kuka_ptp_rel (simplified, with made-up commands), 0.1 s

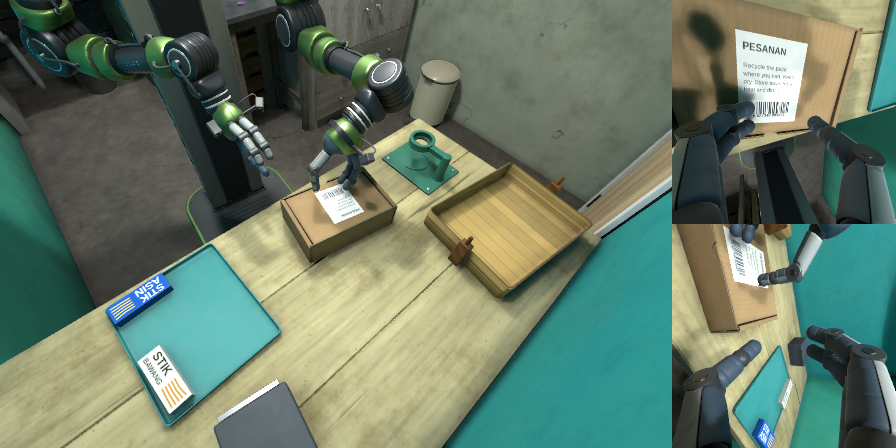R joints -37 -19 123 -10 -76 33, 464 -36 946, 92 13 -36, 37 -7 93, 49, tips 0 -34 145, 12 33 146, -12 32 147. L joints 0 12 89 59 -96 94, 542 82 889, 4 -31 -95, -8 -95 31, 58, tips 0 35 146, 12 -40 147, -12 -40 147. Torso joints 672. Base. Camera 926 -194 1413, -45 35 -82, 56 82 5

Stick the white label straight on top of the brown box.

R: PTP_REL {A1 0.05, A2 -0.01, A3 -0.01, A4 0.03, A5 0.03, A6 -0.04}
R: GRIP(60.2)
L: PTP_REL {A1 2.47, A2 0.40, A3 1.31, A4 0.72, A5 -1.99, A6 -1.16}
L: GRIP(65.4)
L: SET_index({index_x 0.0, index_y 6.9, index_z 0.9})
L: SET_middle({middle_x 0.0, middle_y 6.8, middle_z 0.9})
